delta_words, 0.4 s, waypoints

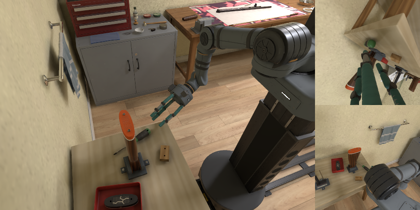R -7 689 587, -72 35 -59, 42 91 3, 54. Base. Camera 777, 0 71 70, 100 0 0

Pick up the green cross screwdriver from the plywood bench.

R left 14 down 37 near 4 tipaway 8 ccw 4 tipleft 11 B500500500
